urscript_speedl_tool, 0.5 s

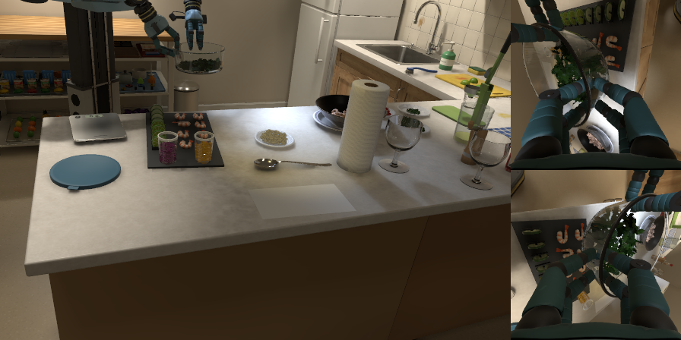R -254 400 1583, 57 81 13, 79 -58 19, 0, tips 19 -5 130, 19 11 130, -19 10 131, -19 -7 130. L -189 401 1691, 15 81 -56, -19 58 79, 1, tips 19 4 130, 19 -13 130, -19 -12 130, -19 5 130. Base. Camera 1570, 4 47 88, 100 -9 0

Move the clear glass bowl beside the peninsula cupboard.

speedl(in_tool([0.001, 0.000, 0.000, 0.00, 0.00, 0.00]), a=5) # right
rq_move(255) # right
set_thumb([0.000, 0.000, 0.000]) # right
set_index([0.000, 0.000, 0.000]) # right
set_middle([0.000, 0.000, 0.000]) # right
set_ring([0.000, 0.000, 0.000]) # right
speedl(in_tool([0.000, 0.001, -0.001, 0.00, 0.00, 0.00]), a=5) # left
rq_move(255) # left
set_thumb([0.000, 0.000, 0.000]) # left
set_index([0.000, 0.000, 0.000]) # left
set_middle([0.000, 0.000, 0.000]) # left
set_ring([0.000, 0.000, 0.000]) # left
set_base([0.200, 0.202, -0.154])
